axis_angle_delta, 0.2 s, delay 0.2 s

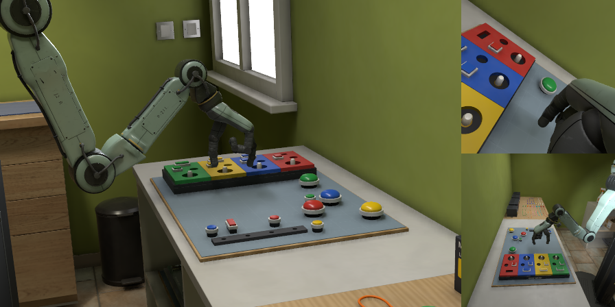R 516 225 105, -10 -2 -99, 96 27 -10, 50, tips 20 9 149, 19 104 150, 8 52 89, -13 49 79. Base. Camera 678 -1611 572, -9 97 -24, 100 8 -5

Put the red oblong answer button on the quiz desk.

position: 0.3 -6.5 -0.1; rotation: 0.00 -0.11 -0.99 17.0; gripper: 5.0; thumb: 0.0 0.0 0.0; index: 0.0 0.0 0.0; middle: 0.0 0.0 0.0; ring: 0.0 0.0 0.0
base: 0.0 0.0 0.0
